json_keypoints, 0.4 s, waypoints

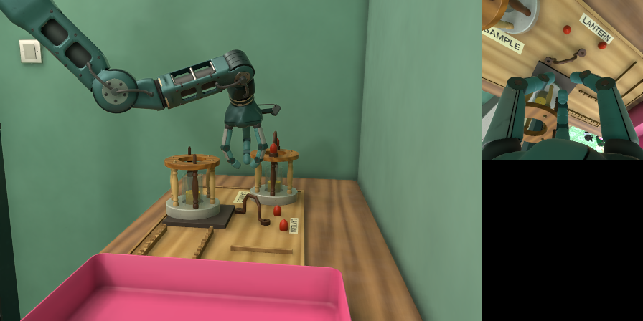R 486 339 159, 5 6 -100, 24 -97 -4, 29, tips 0 -23 152, 20 12 153, -20 11 153. Base. Camera 849 -670 387, -34 92 -21, 94 35 1
{"arm": {"points": [480.5, 331.9, 278.5, 480.2, 362.7, 160.0, 492.2, 314.8, 157.8], "thumb": [0.0, -23.1, 152.5], "index": [20.1, 11.6, 152.8], "middle": [-19.7, 11.4, 152.6]}, "base": [0.0, 0.0, 0.000]}

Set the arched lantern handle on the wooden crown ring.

{"arm": {"points": [493.6, 335.8, 217.1, 489.1, 368.2, 99.0, 511.9, 323.7, 96.5], "thumb": [0.0, -23.0, 152.5], "index": [20.5, 11.4, 153.1], "middle": [-20.2, 11.3, 152.7]}, "base": [-0.2, 0.0, 0.000]}
